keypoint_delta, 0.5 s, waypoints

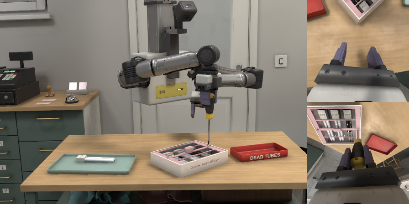R 202 270 1353, 0 100 0, 70 0 72, 31. L 194 370 1553, -19 76 -62, -96 -1 28, 56. Base. Camera 496, -1 19 98, 100 3 0

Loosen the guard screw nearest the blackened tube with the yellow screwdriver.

R499500500495500547505499454 L500500500 B500500500
